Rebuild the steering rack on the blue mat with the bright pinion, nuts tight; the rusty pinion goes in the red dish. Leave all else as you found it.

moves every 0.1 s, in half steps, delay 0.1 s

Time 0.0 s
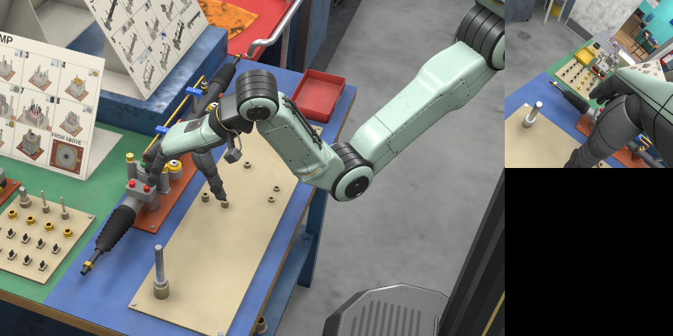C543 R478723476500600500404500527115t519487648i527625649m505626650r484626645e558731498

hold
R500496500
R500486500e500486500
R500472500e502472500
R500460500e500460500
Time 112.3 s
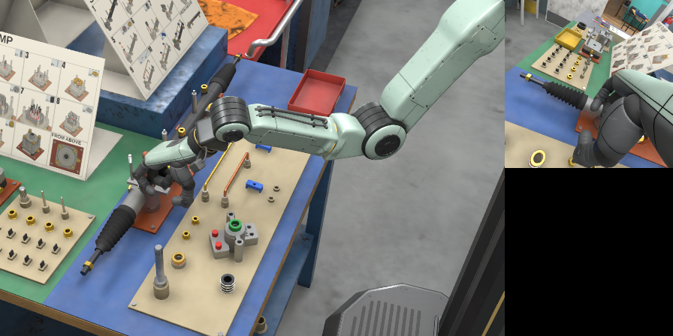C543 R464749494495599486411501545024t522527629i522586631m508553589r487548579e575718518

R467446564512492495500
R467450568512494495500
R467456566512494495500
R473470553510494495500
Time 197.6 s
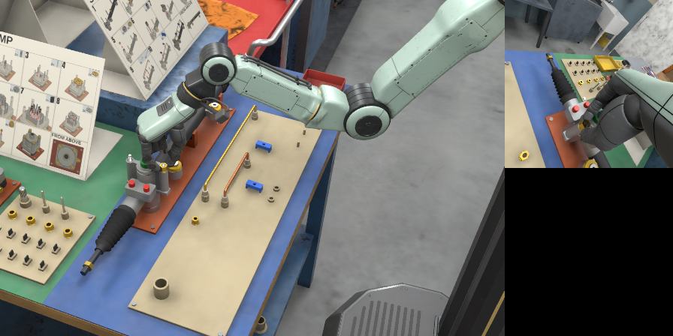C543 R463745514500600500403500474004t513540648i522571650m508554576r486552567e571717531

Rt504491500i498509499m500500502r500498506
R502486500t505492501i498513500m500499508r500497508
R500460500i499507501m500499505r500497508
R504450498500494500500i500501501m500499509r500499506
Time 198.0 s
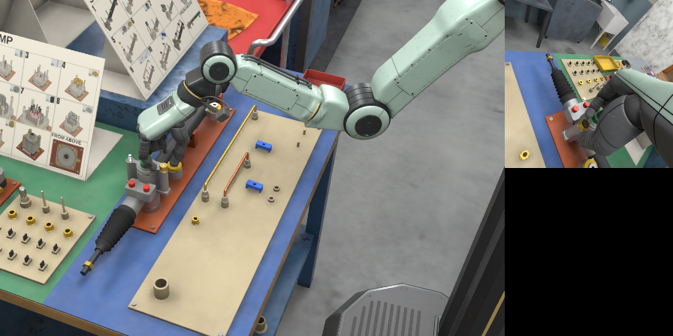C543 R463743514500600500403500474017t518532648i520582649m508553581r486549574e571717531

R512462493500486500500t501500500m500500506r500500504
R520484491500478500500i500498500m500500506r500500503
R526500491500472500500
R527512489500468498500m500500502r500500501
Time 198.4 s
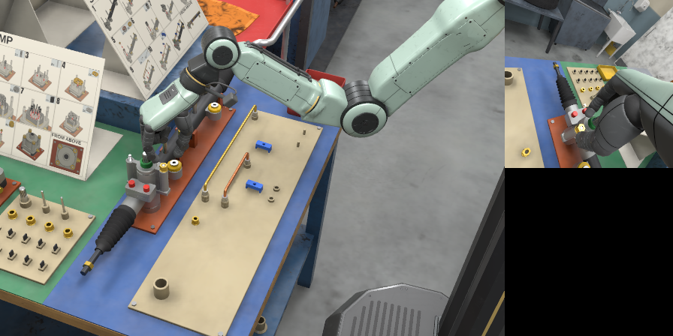C543 R466736513500600500407500462017t519531649i520581650m508552588r486548579e569716532

R529514486500466498500
R527518487498466500500
R527524487498468500500
R527534489500470498500
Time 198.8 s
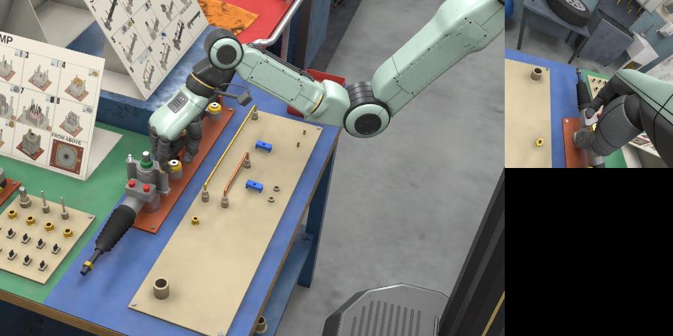C543 R472740510500600500420500440016t519531649i520581650m508552589r486548580e571718533

R525546489500470498500
R524558491500472500500
R522566491500476500500
R520578491500480500500
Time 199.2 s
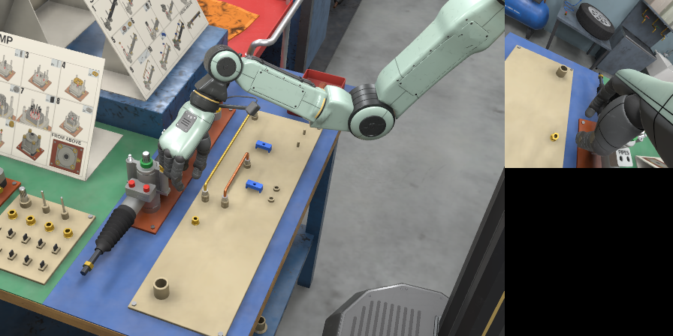C543 R477751507500600500435500424016t519531649i520581650m508552589r486548580e574720534

R514588493498484500500
R508584498500490500500
R504570500500496500500
R502546500
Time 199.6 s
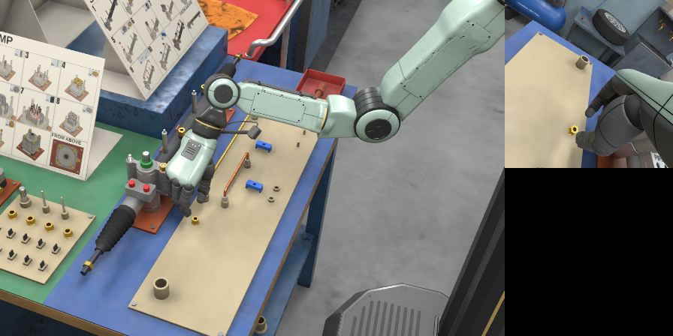C543 R480769506500600500443501418016t519531649i520581650m508552589r486548580e578722534

hold
hold
R500498500
hold
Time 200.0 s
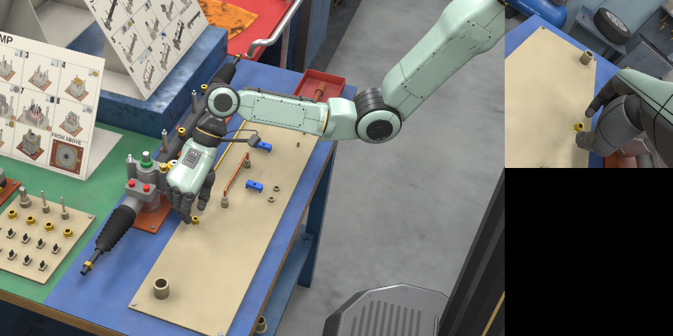C543 R480773506500600500443500418016t519531649i520581650m508552589r486548580e579722535

R500510500t500503500i500497500
R500526498500498500500t501507499i501491498m500500499r500500499
R500528498t500501500i500498500m500500501r500500501
R500514500t501503499i501496499m499500500r501500500
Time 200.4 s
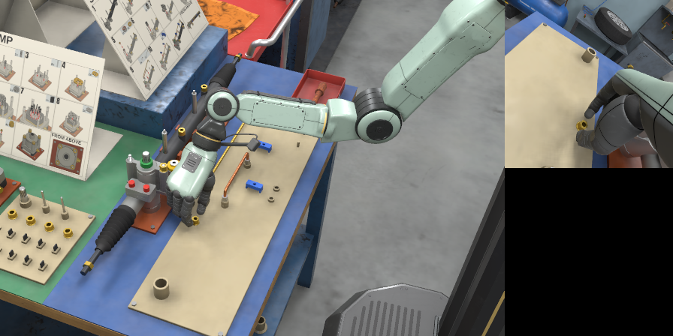C543 R480776506500600500444500417010t519535648i521576649m508552589r486548579e579722535

R500502500t500499501i500503501m500500501r500500501
hold
hold
Ri499501500
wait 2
R502498500
hold
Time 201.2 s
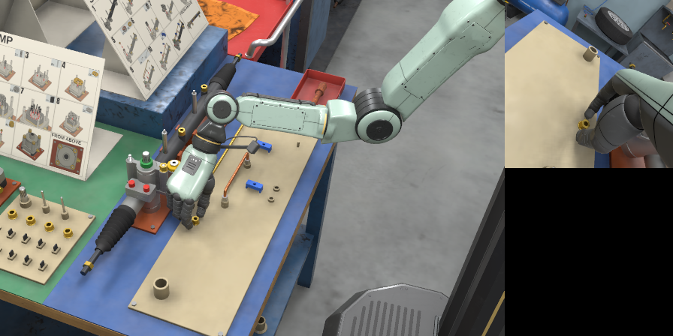C543 R480777506500600500444500417012t519534649i520578650m508552590r486548580e579722535

hold
hold
Rt500505500i500496500
Rt500507500i501495500
Ri501495500
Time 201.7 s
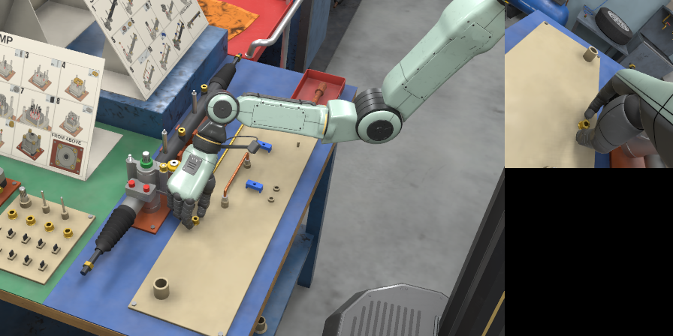C543 R480777506500600500444500417011t519535649i520578650m508552590r486548580e579723534

Rt500506500i501495500
Rt500502499i500499499
Rt501506498i501494498m500500498r500500498
Rt501510497i501490497m500499496r500500496
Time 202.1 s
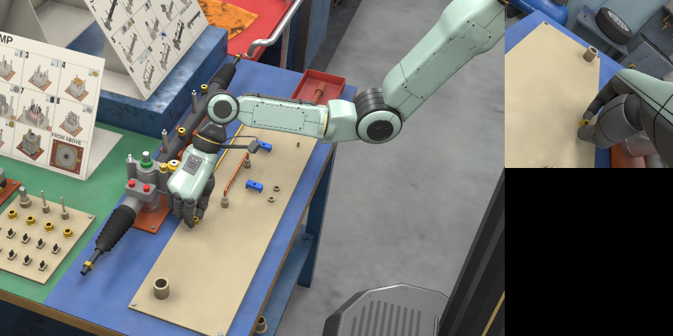C543 R480777506500600500444500417002t519541649i521573650m508552590r486548580e579723534

Rt501513496i502488496
R500488500m500500496r500500496
R500468500i502488496m500500496r500500497
R500466500m500500496r500500497
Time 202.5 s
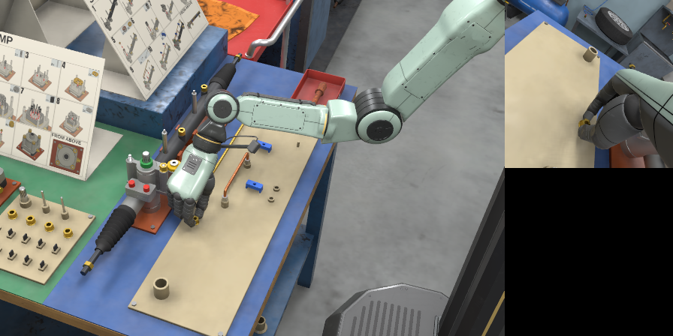C543 R480776506500600500444500417000t519543648i522571650m508552586r486548576e579723534

R500482500m500500496r500501497
hold
Rm500500496r500501497
hold
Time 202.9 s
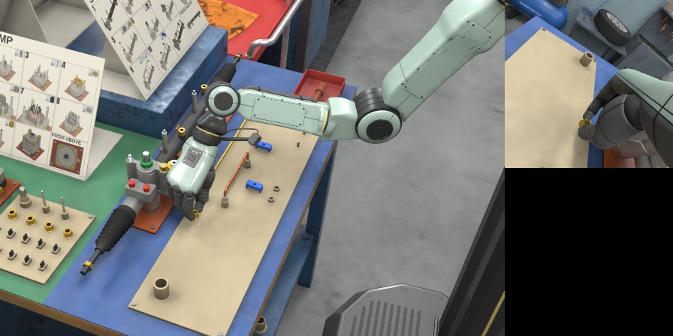C543 R480771506500600500444500417000t519543648i522572650m508552581r486549572e579722534

R500484500m500500497r500501497
R498458500
R494432502m500501498r500501498
R490414505500502500500
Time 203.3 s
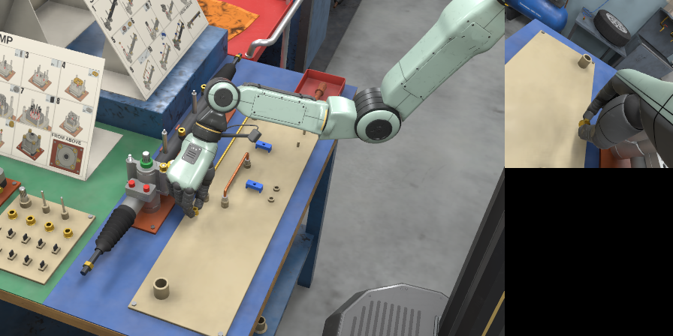C543 R480767506500600500444500417000t519543648i522572650m508552577r486550569e578722534

R482408509500504500500
R471410514500506500500
R459416518498510498500
R447428521498512498500
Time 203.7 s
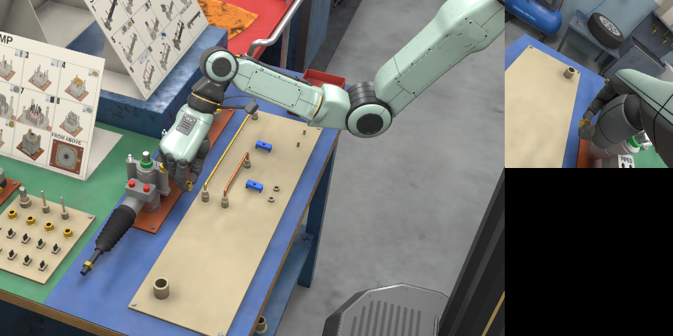C543 R476748508499600500442500419000t519543648i522572650m508553576r486551568e572718535

R439442525500514500500
R431454530500516502500
R428468532498518502500
R426480532498518502500
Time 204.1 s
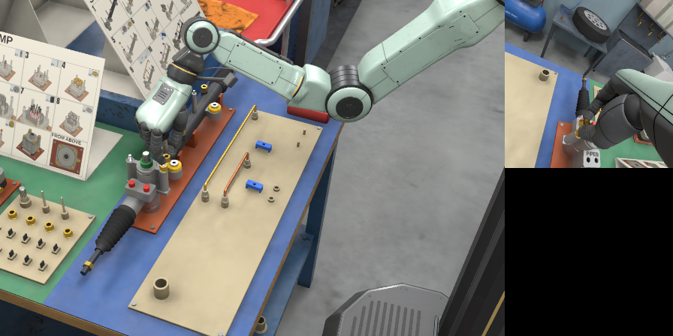C543 R463735513500600499433499425000t519543648i522572650m508553576r486551568e560709537

R428494532500516502500
R433510530500516504500
R451526521500512504500
R475540511500506502500
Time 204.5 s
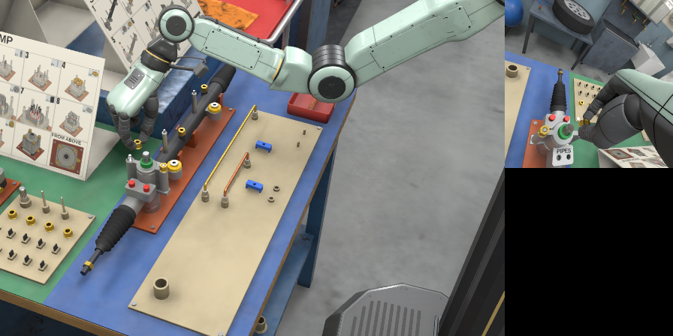C543 R448733520499600498425498434000t519543648i522572650m508553576r486551568e550698540

R490536505
Rt503512497m500501499r500501499
hold
R502500500500502502500
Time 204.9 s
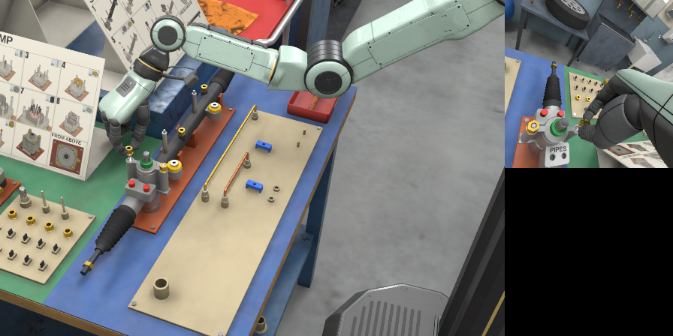C543 R444739522499600498423498436000t519543648i522572650m508553576r486551568e549697540

hold
hold
R498502498502500498500
R498506498502500496500
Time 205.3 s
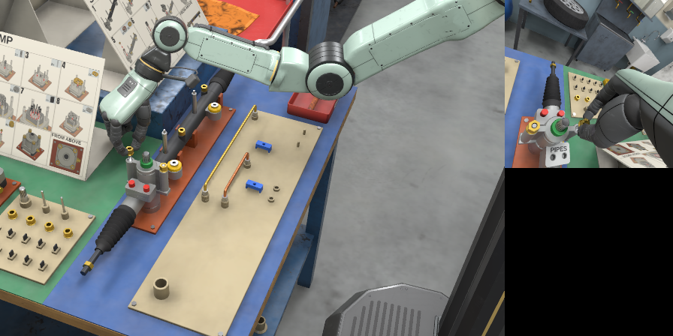C543 R444739522498600498422497437001t520543649i522572650m508554575r486552567e550698540

R500508500502498496500
R500512500
R500514500500500498500
R500514500
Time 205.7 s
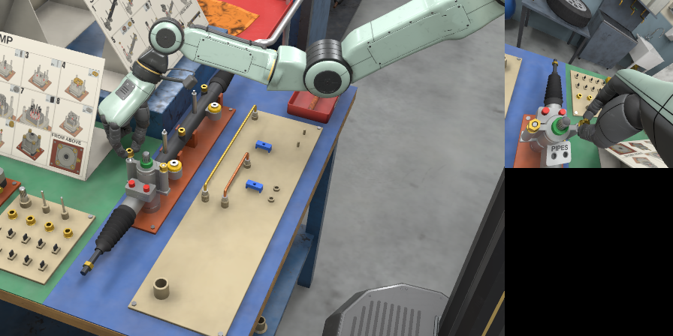C543 R444741522501600500423500436001t520543649i522572650m508554575r486552567e549696540

R500508500
R502504500
hold
hold
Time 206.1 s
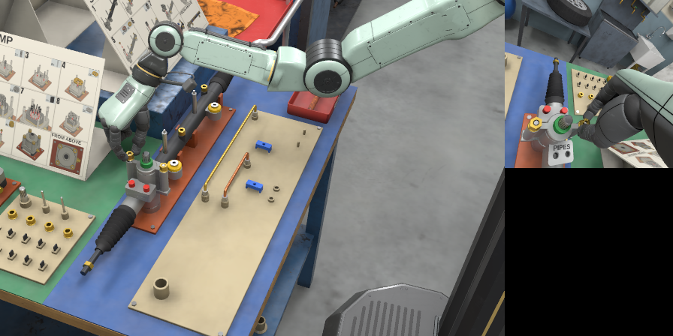C543 R444743522501600499423500437001t520543649i522571650m508554575r486552567e549696540

R500504500t501506498i501494498
Rt501500500i500500501
Rt500499500i500501500
hold
Rt500499500i500500499
Rt500499500i500501500
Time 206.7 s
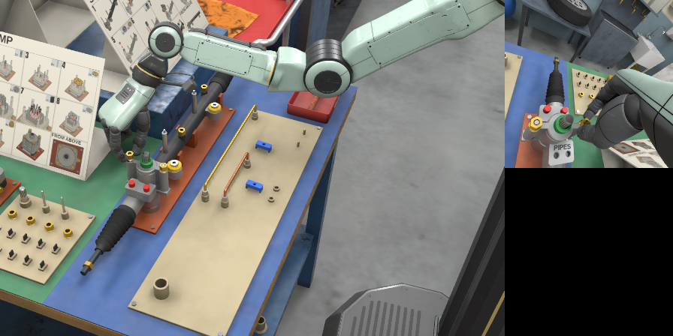C543 R444743522501600499423501437004t520541649i521573650m508554575r486552567e549696540

Rt500495500i499505500m500500501r500500501
Rt500489499i499510500m500500502r500498506
R502500502t499487500i498512500m500499508r500497508
R506498504t500488500i499512500m500497510r500497508
R508498506t500489500i499512500m500498509r500499506
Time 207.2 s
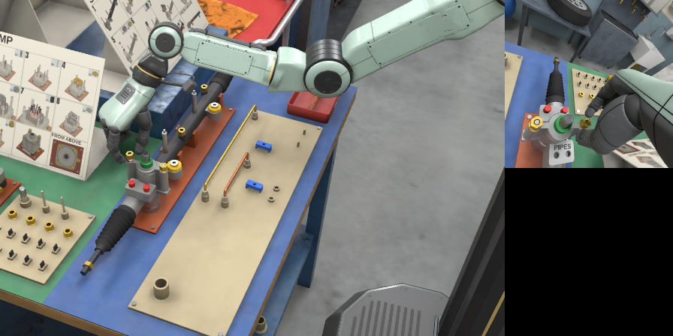C543 R444744522501600499423501437017t520532649i520582650m508553578r486550572e549696540

R508500506500500502500t500490500i500511500m499500507r500500504
R506500506i500506500r500500503
R508502508i500502500
R508502508t500498500i500499500
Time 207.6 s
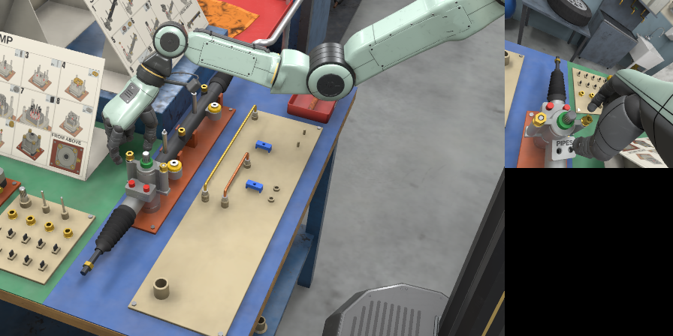C543 R446744523500600499423500437035t519519649i520595650m508552589r486549579e551699540

R508502506
R504500504
hold
R500500500502500500500
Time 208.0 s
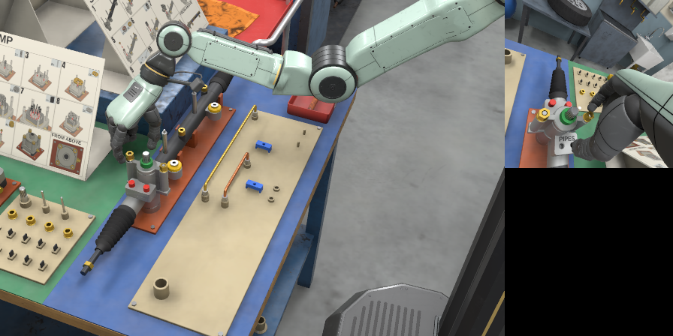C543 R447744524500600499423500437037t519518649i520595650m507552589r486548579e552700541

hold
hold
R508496508
R515492515
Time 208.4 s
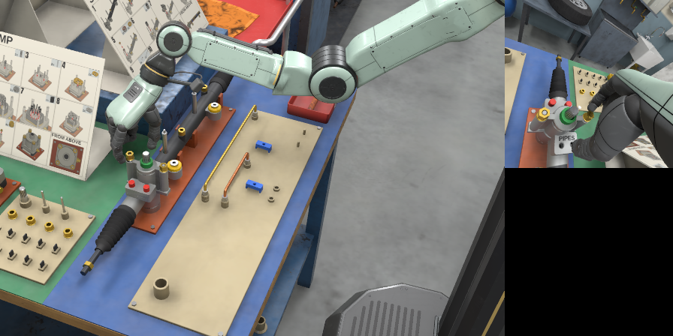C543 R447744524500600500423500437037t519518649i520595650m507552589r486548579e552700541

R509494520
R501498522
R503500526i500494500
R515500527i500492500
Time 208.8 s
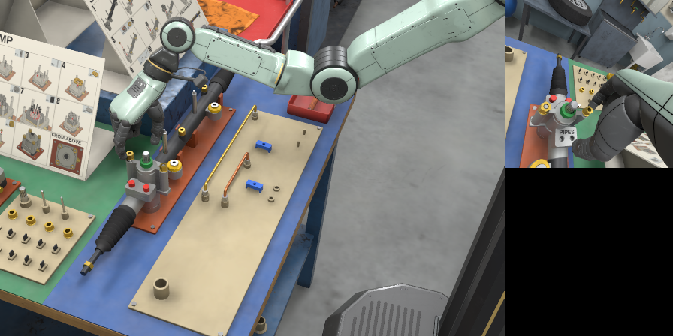C543 R449743527500600500423500437040t519518649i520600650m507552589r486548579e553701542

R529500517i500491500
R538498498i501490500
R529498476i502493500
R508498464i501499500
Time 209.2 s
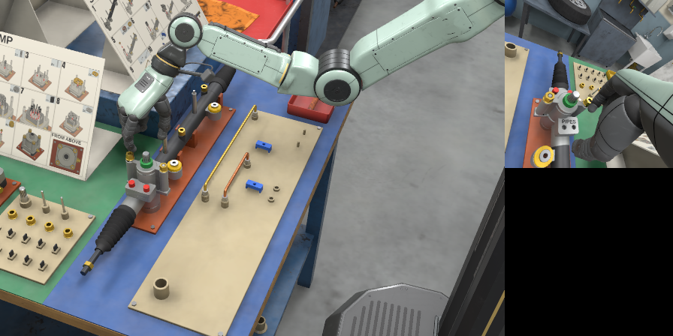C543 R454743531500600500422500437036t519517649i519593650m507552589r486548579e557705544

R486502469i500502500
R475504481i499504500
R472502499
R475502513i498507500
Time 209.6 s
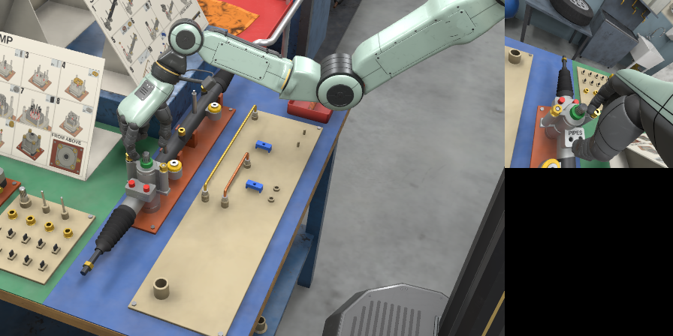C543 R453743524501600500423501436034t519518649i521589650m507552589r486548579e556705541

R479502523i498508500
R484500531i497505500
R500500534i498499500
R516500531i499496500
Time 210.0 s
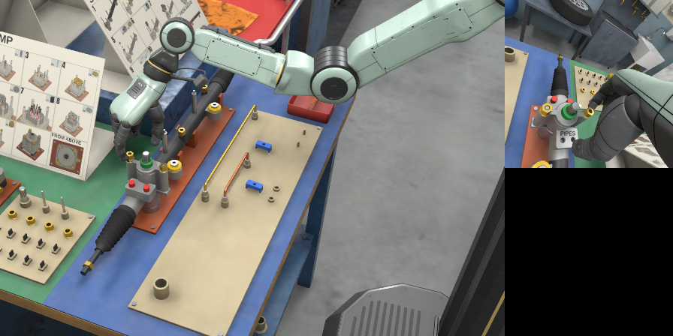C543 R449743527500600500423501436040t519518649i519600650m507552589r486548579e553701542

R531500514i500495500
R536498494i501494500
R525498475500500500500i501496500
R506500464
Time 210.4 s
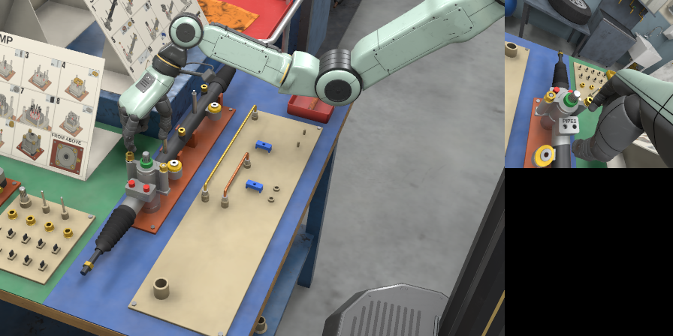C543 R454743531500600500422500437037t519517649i518595650m507552589r486548579e557705544

R486502469
R473502481i500503500
R470500496i499507501
R473502511i498509501
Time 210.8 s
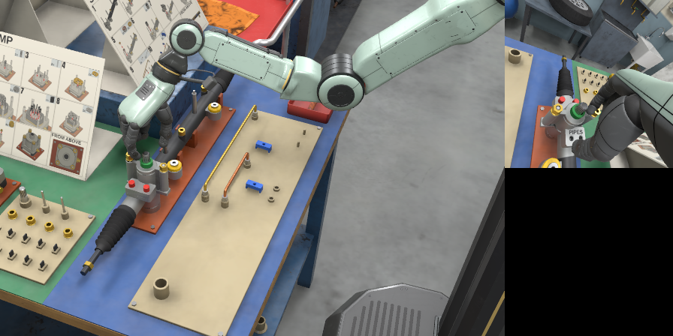C543 R453743524500600500423500437034t519517649i521588649m507552589r486548579e556705541

R477502523i498510501
R484500533i497508500
R498500536i498500499
R514500531i499497499
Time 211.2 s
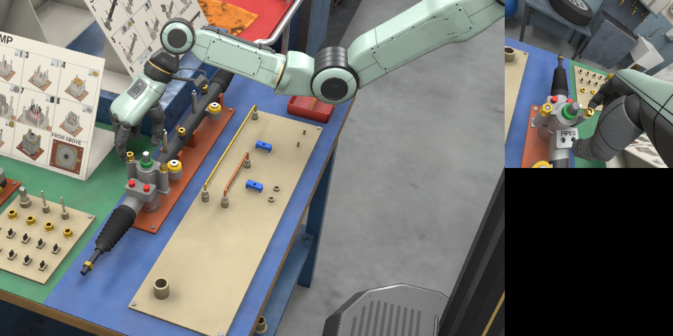C543 R449743527500600500423500436040t519518649i520601651m507552589r486548579e553701542

R529498513i500496500
R536496492i501495500
R525498475i501496500
R508500462i501498500
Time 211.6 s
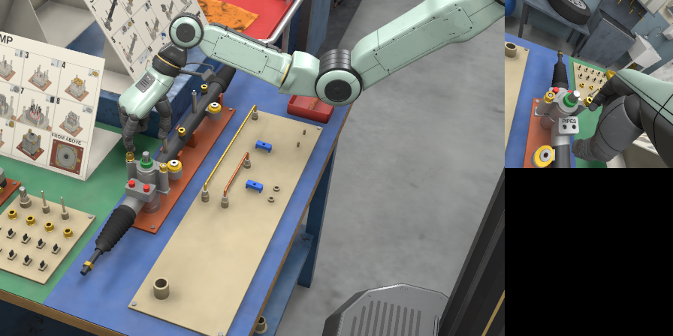C543 R454743531500600500422500437038t519517649i518596650m507552589r486548579e557706544

R488502467
R473502479
R470502498i499506501
R473502513i499507501
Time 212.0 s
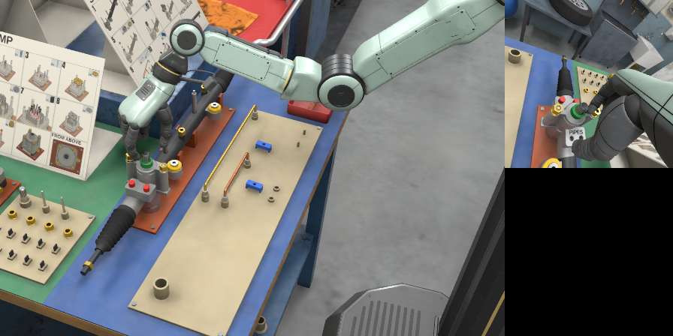C543 R453743524500600500423500437034t519517649i520589650m507552589r486548579e556705541

R477500523i498508500
R484500531i497505500
R498500534
R514500531i499496500
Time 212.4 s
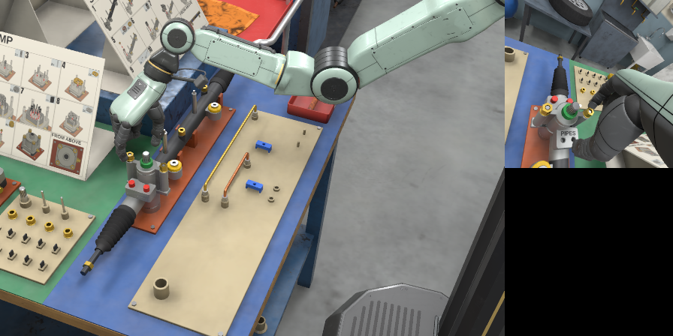C543 R449743527500600500423500436040t519518649i519601650m507552589r486548579e553701542

R531498514i500495499
R536496494i501495499
R525500475i501496500
R506500462
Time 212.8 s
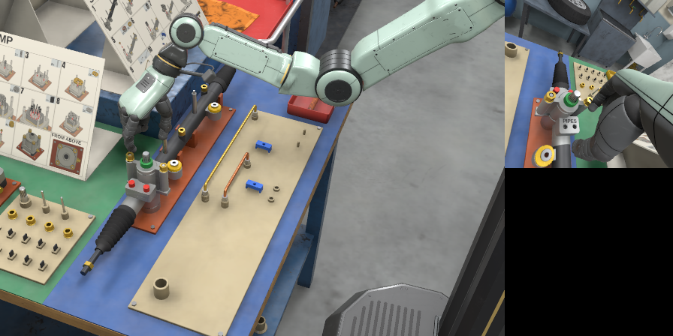C543 R454743531500600500422500437037t519517649i518595649m507552589r486548579e557706544

R486500469
R473502481i500503500
R470502498i499507501
R475502511i498509501
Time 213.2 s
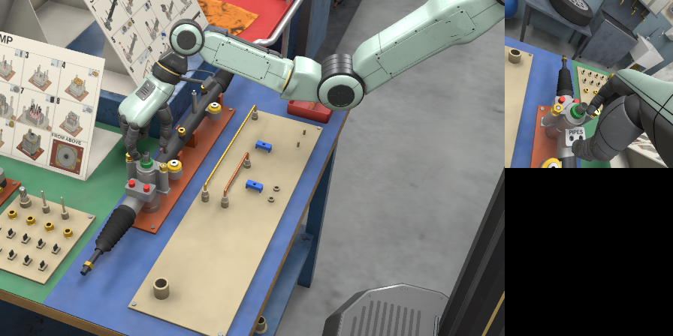C543 R453743524500600500423500437034t519517649i521588650m507552589r486548579e556705541

R477502523i498510501
R482502531i497507500
R498500536i498500499
R516500531i499497499
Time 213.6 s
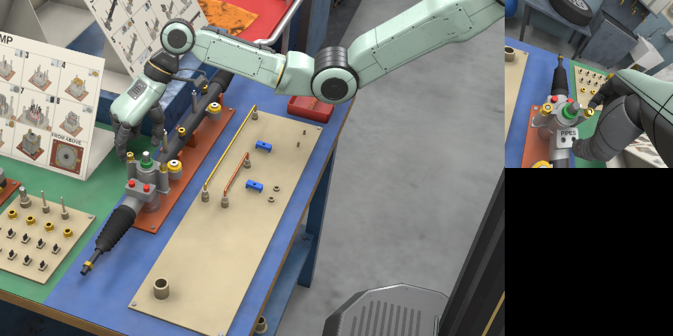C543 R449743527500600500423500436040t519518649i519601651m507552589r486548579e553701542

R529498513i500496499
R534496494i501495500
R525498475i501496500
R508500462i501498500
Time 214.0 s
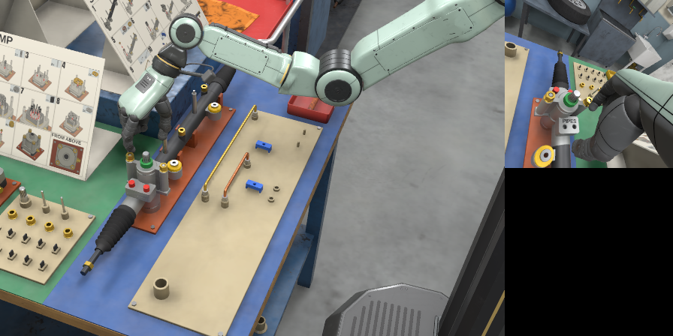C543 R454743531500600500422500437038t519517649i518596649m507552589r486548579e557706544

R488502467
R475502479i500503501
R479500489i499507501
R488500499i498508501
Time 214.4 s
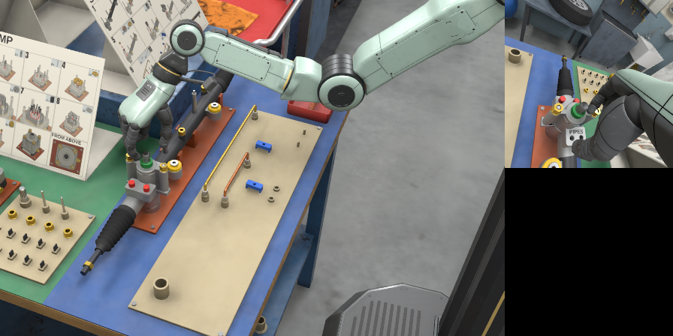C543 R453743524500600500423500437034t519517649i521589649m507552589r486548579e557705541

Ri499506500
hold
Ri499503500
hold
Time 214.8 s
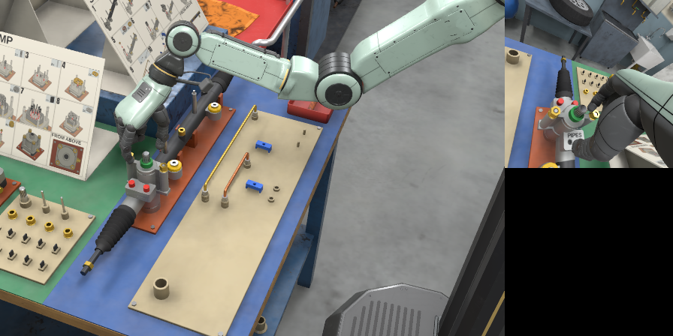C543 R452743524500600500423500436038t519518649i520596650m507552589r486548579e556704541

R492500506
R483500513i499500500
R481502521i499498500
R489502525i499496500
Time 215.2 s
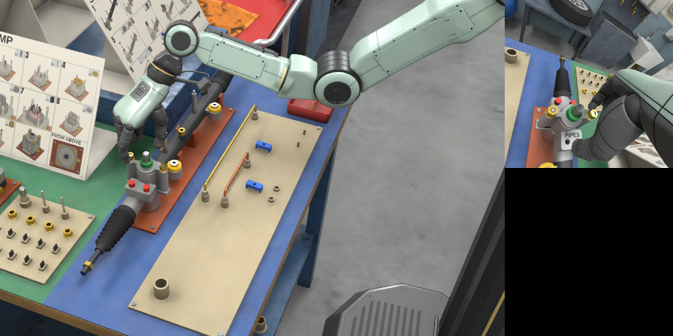C543 R450743525500600500423500437039t520517649i519599650m507552589r486548579e554703541

R499500526i499495500
R511500527i500494500
R527500519i501492500
R536498502i501494499
